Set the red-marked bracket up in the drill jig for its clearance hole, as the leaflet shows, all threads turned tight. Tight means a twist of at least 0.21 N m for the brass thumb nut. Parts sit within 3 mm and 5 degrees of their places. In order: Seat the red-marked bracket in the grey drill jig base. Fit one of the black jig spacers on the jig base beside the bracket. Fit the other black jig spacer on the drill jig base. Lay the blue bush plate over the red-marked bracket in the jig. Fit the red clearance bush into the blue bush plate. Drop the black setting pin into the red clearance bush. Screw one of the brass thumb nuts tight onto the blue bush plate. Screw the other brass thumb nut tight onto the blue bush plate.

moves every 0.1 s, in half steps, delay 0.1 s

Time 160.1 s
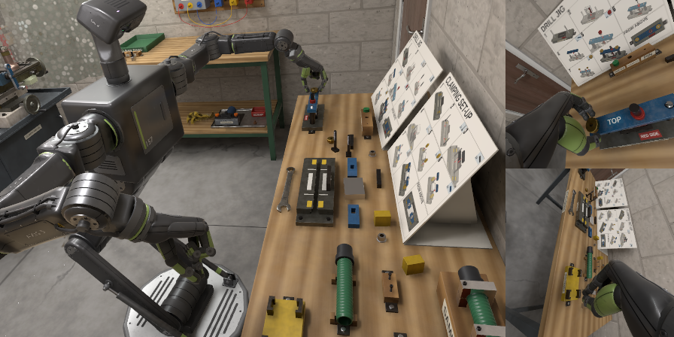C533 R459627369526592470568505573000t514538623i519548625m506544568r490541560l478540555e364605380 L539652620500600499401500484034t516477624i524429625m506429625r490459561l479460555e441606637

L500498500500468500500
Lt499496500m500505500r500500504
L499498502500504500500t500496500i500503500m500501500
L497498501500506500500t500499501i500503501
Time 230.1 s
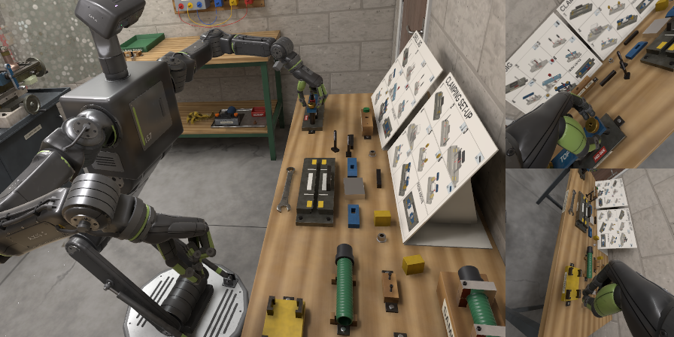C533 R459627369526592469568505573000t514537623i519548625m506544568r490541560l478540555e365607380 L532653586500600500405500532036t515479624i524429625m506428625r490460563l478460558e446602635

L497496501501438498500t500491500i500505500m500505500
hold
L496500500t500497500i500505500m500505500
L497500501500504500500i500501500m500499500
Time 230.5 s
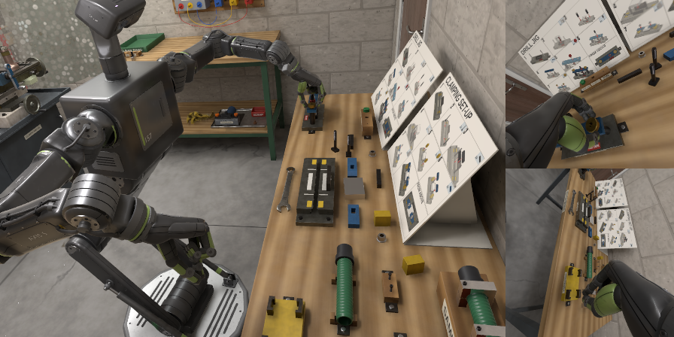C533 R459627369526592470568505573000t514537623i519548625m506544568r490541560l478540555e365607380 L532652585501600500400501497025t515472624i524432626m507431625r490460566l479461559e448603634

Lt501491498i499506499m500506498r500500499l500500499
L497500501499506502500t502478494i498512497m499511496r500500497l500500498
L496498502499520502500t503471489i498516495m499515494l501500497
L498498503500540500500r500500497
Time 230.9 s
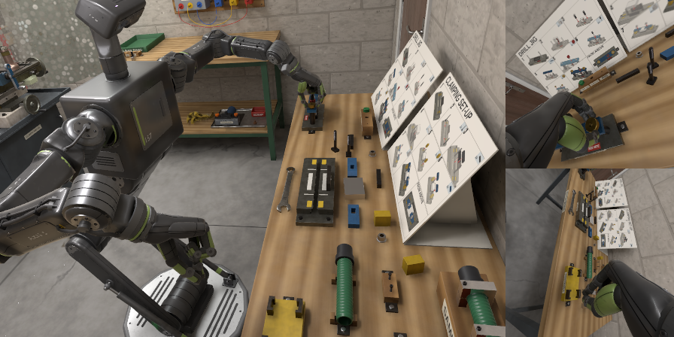C533 R459627369526592469568505573000t514537623i519548625m506544568r490541560l478540555e365607380 L532652586500600499400500505022t516470624i524434626m506433625r490460563l479461557e447603635

L498498503500554500500t502473489i498517494m500515494r500500497l501499497
L498498503500558500500t500473489r500500497
L501498503498558499500t497474490r500500497l500500498
L501498503497558501500i497517494r500499497l500500498
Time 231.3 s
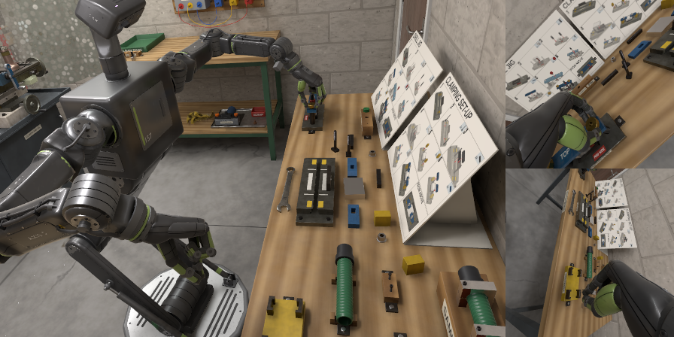C533 R459627369526592469568505573000t514537623i519548625m506544568r490541560l478540555e365607380 L532652586500600500408500540020t522469623i524434625m505434624r490460560l479460555e445602635

L499498502499560502500t492474489m500512495l500500498
L500498500500560500500
L498498499500560500500t491473489i498519494m501510496r499499498l500499499
L497496498498560499500
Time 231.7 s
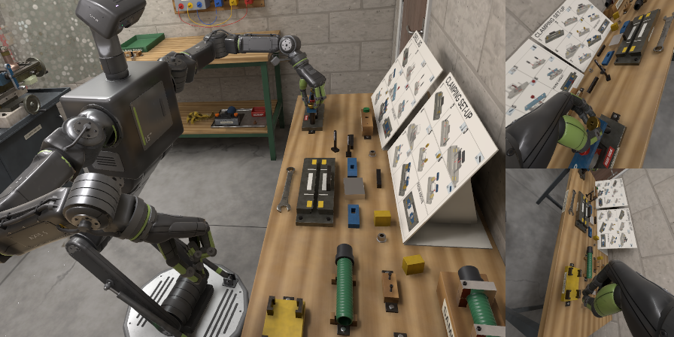C533 R459627369526592469568505573000t514537623i519548625m506544568r490541560l478540555e365607380 L533653587499600499433500574019t524469623i523432625m505438623r490459558l479460553e448604634

L497496498500562500500t487473489m501508498r500499499l500499499
L497498498500562500500
L495498497500546500500t485473488m501507497r500499499l500499499e536508480
L492498495499524502500t496477491i499518495m501504498
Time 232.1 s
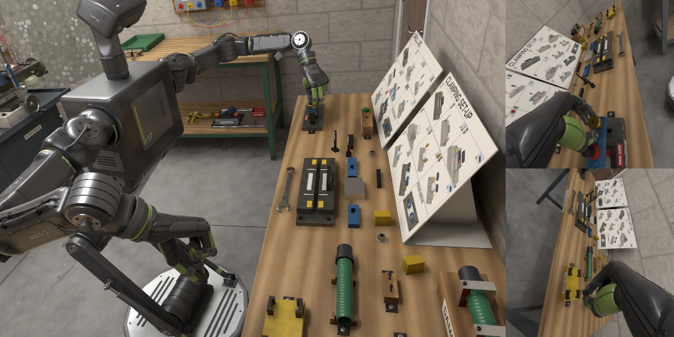C533 R459627369526592469568505573000t514537623i519548625m506544568r490541560l478540555e365606380 L535653587500600499471501596009t505462620i523433626m506442623r490458556l478459551e458607629

L488496497502508501500t506488497r499499499
Lt512499502i499511497
Lt511505504i499507499m500500501
Lt511507504i499505499m500499501r500500501l500500501
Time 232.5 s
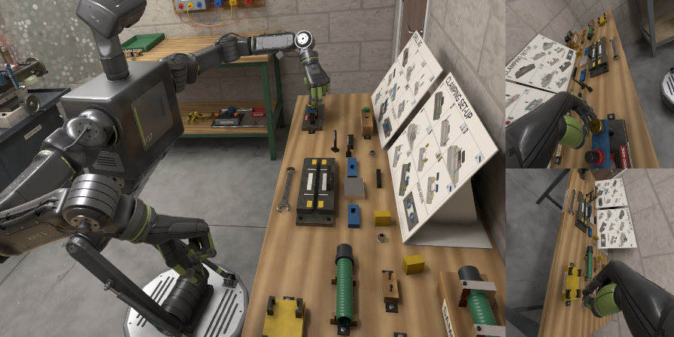C533 R459627369526592470568505573000t514537623i519548625m506544568r490541560l478540555e364606380 L534652585501600499474501597000t504453618i524437625m506442623r490457556l478458551e459607628

L489504507502498504500t509515505i500499499m500494501r500501502l500500503
L489504507502494504500t508522506i500493500m500489502r500502506l501502506
L487506506501494503500t507524506i500491500m500489501r500502509l501502507
L489508507501470503500t510527506m500493501
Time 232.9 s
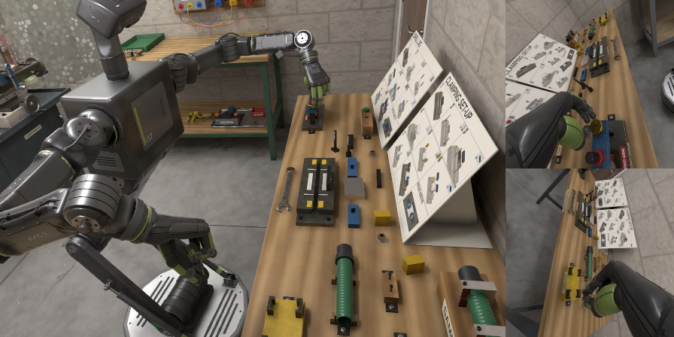C533 R459627369526592470568505573000t514537623i519548625m506544568r490541560l478540555e364606380 L534651585500600499473501596010t504458619i523433625m506433625r490459560l478460555e459607629

L490510505502432504500t514524505l501501503
L493506503502410501500t514515502
L498498499501412498500t503500501
L499498497501426498500t498491500i500505500m500505500
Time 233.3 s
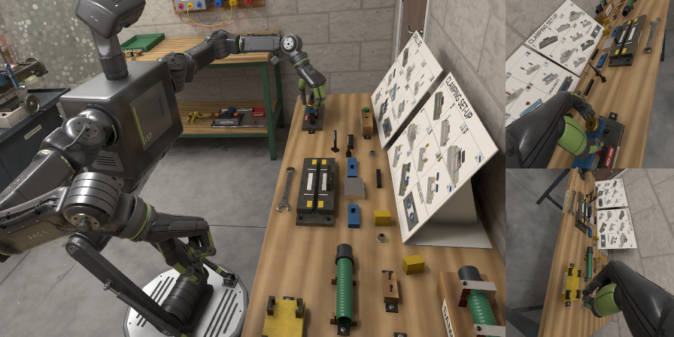C533 R459627369526592469568505573000t514537623i519548625m506544568r490541560l478540555e365607380 L532653586499600500430500571042t519486625i523428625m506429625r490460566l479461560e450604633

L499496497498458499500t496485500
L498496499498488499500t498493500i500505500m500505500
L499498502500502500500t499494500i500505500m500504500
L499500502500506500500t500494498i500503499m500503499
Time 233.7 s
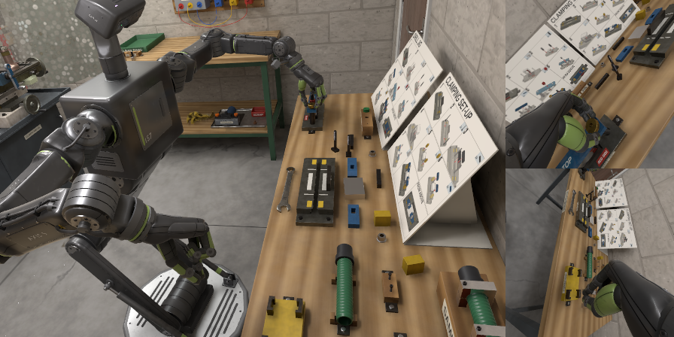C533 R459627369526592470568505573000t514538623i519548625m506544568r490541560l478540555e365607380 L533652586500600499415501552026t515474625i523433625m506433626r490460566l479461560e446602635

L500500500499506502500t501487496i499505498m500506497r500500497l500500498
L499498502500508500500t502480493i499508497m499509496l501500497
L500498500500524500500t502479493i499509497m499510496r500500497
L500498500500540500500t501479493r500500497l501499497
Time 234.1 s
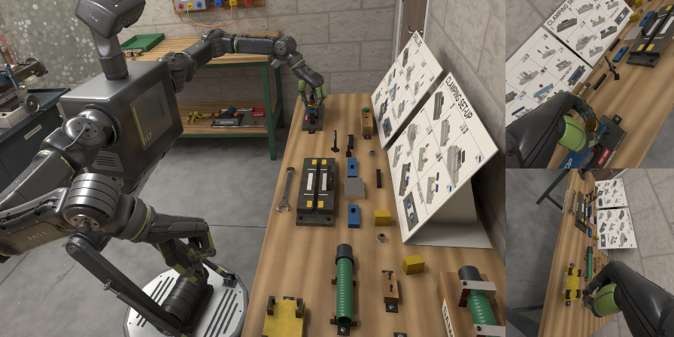C533 R459627369526592469568505573000t514538623i519548625m506544568r490541560l478540555e365607380 L533653586500600499418500557022t516471624i524435625m506434625r490460563l479461557e446603635

L498496499500548500500i499510498
L499496497500550500500t498477492i498512497m500511496r500500497l500500498
L498496499500550500500t497474491i498514496m500512495r500499497l500500498
L498496499498550499500t496471489m500513495l500500498
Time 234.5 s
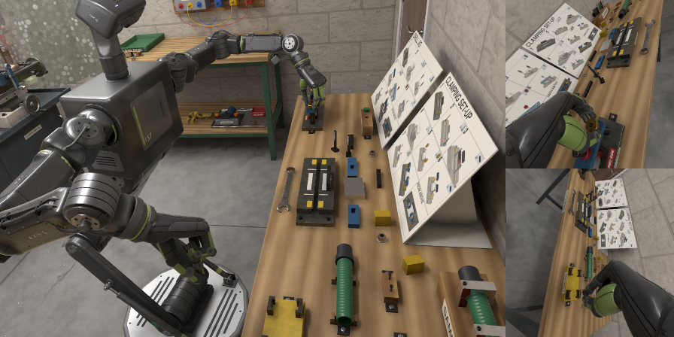C533 R459627369526592469568505573000t514538623i519548625m506544568r490541560l478540555e365607380 L533653586499600500443500582020t520471624i523436625m505436624r490460560l479460555e450604633

L500498500500550500500r500499497l500499498
L500498500500544500500t493473489r500499498l500499498
L500496500500528500500t490474490m501512495
Lt487476491m501510496r500499499l500499499
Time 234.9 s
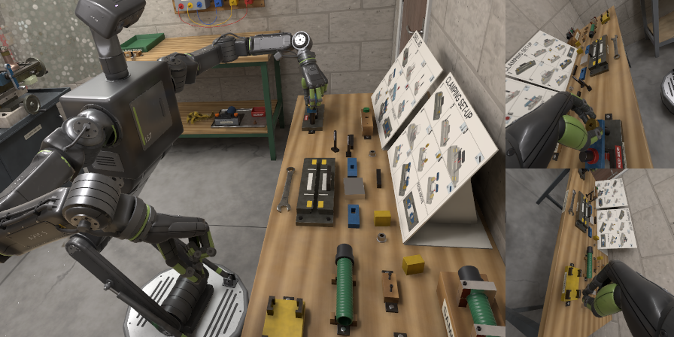C533 R459627369526592469568505573000t514538623i519548625m506544568r490541560l478540555e365607380 L533653586499600499473501596018t525469624i523436625m504437624r490459557l478459552e458608629

L498496499t485477491i499512496r500499499l500499499
Lt483479492i499510497m502509497
Lt488486496i499507498m501506498
L498498499500504500500t496496499i500502499m500502499
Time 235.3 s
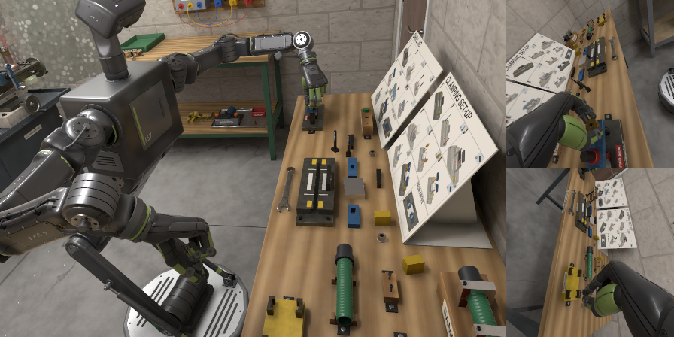C533 R459627369526592469568505573000t514538623i519549625m506544568r490541560l478540555e365607380 L532653586499600499474500597019t524470624i523436625m505436625r490458556l478458551e458608629

L503498502t502501499i500498500m499500499l500500501
L503498502500506500500t502503499i500495500m499498499
L502498501500506500500t500506500i500493501m500496500r500501501l500501501
L501496503500504500500t494506501i500494501m501494501r500501502l501502503e503494499
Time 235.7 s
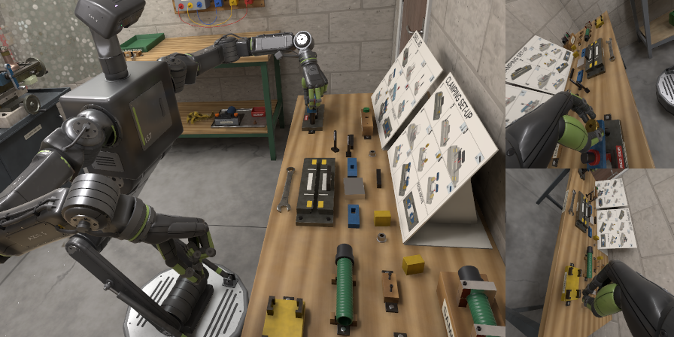C533 R459627369526592469568505573000t514538623i519549625m506544568r490541560l478540555e365607380 L533653585499600499477500597024t526473624i523434625m504434624r490458556l478458552e459608628

Lt490505501i500497501m501496501r500502506l500500503
L497498501t492502500i500499500m501498500r500501505l501501505
Ri499501500 Lt496500500m501500500
Lm501500500r500500502
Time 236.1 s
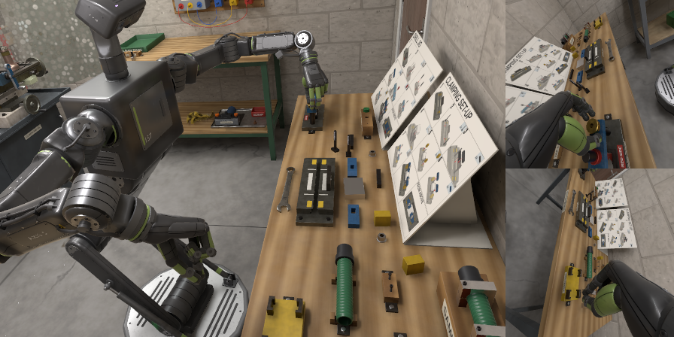C533 R459627369526592469568505573000t514538623i519549625m506544568r490541560l478540555e365607380 L533652586499600499478500598033t516478624i523429625m506429625r490460562l478460557e459607628

Rt501503499 Lt499499500r500500502l500500502
L497494501r500500502
L498478503501500498500t499500500r500500502
Ri500502500 L497458508503500495500t500507500i500493500m500493500r500500502l500500501
Ri500502500 L490442524506500487500t500514500i500487500m500486500
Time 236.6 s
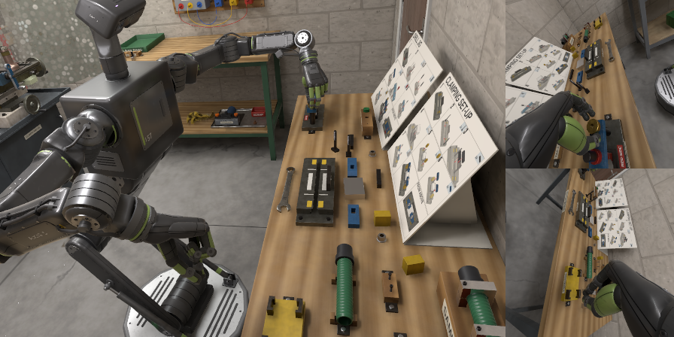C533 R459627369526592469568505573000t514538623i518548625m506544568r490541560l478540555e365607380 L533651586500600500478500598033t515477624i523429625m506429625r490460564l478460559e459607628

Ri500502500 L483434541508500476500i500488500
Ri500502500 L480436551511500471500
Ri500502500 L481442552512500470500l501501500
Ri500502500 L482446550512500470500
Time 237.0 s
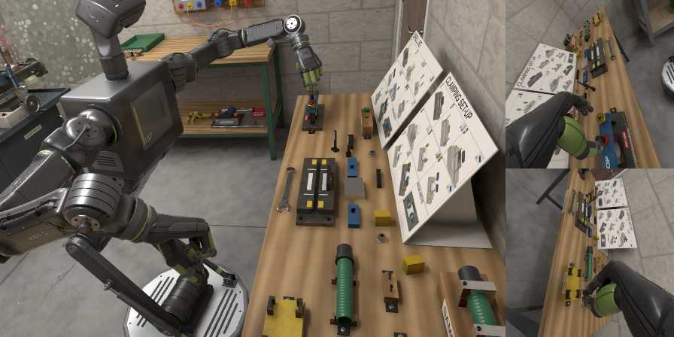C533 R459627369526592470568505573000t514538623i518548625m506544568r490541560l478540555e365607380 L530638594515599506478497598059t515490624i523416625m506416625r490460566l478460559e451603633

Ri500502500 L484450549511498471500
Rt501502499i500502500 L488460537508498476500
Ri500502500 L490472527505500484500
Ri500502500 L494486513503500492500
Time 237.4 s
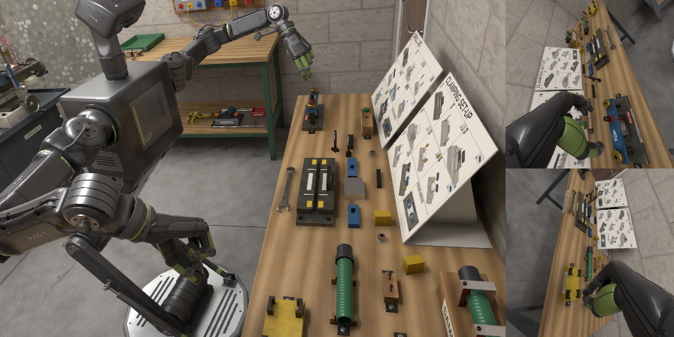C533 R459627369526592469568505573000t514537623i518548625m506544568r490541560l478540555e365607380 L528627604535593514476494597060t515491624i523416625m506416625r490460566l479461559e439600637

Ri500502500
hold
hold
hold
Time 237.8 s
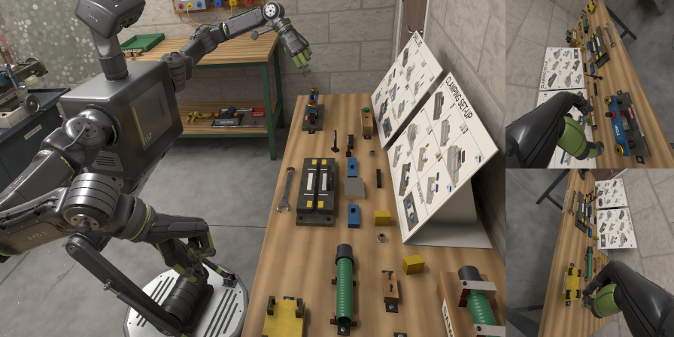C533 R459627369526592469568505573000t514537623i518548625m506544568r490541560l478540555e365607380 L527625606538591515476494597060t515491624i523416625m506416625r490460566l479461559e437599638

hold
hold
hold
L500498500
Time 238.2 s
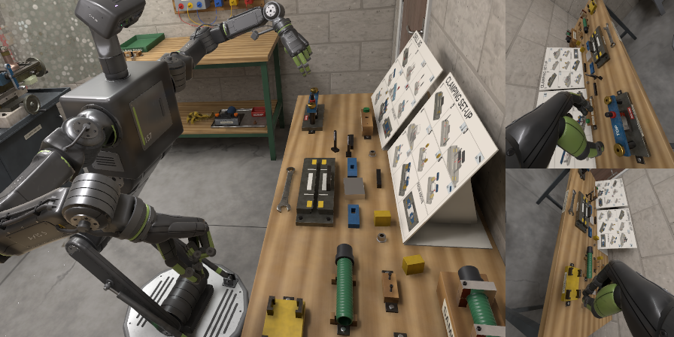C533 R459627369526592469568505573000t514537623i518548625m506544568r490541560l478540555e365607380 L527625606538591515476494597060t515491624i523416625m506416625r490460566l479461559e437599638

hold
hold
Ri500502500
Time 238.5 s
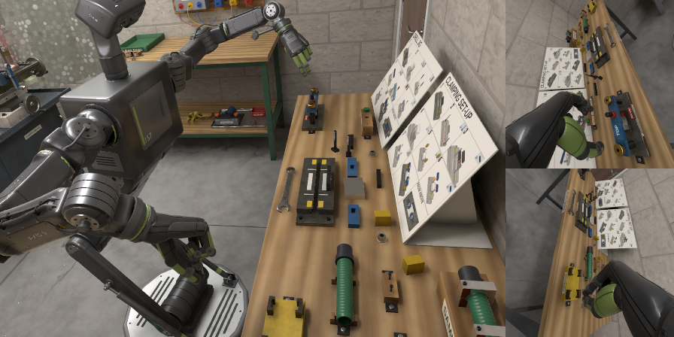C533 R459627369526592469568505573000t514537623i518548625m506544568r490541560l478540555e365607380 L528625606538591515476494597060t515491624i523416625m506416625r490460566l479461559e437599638

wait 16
Ri500502500
done
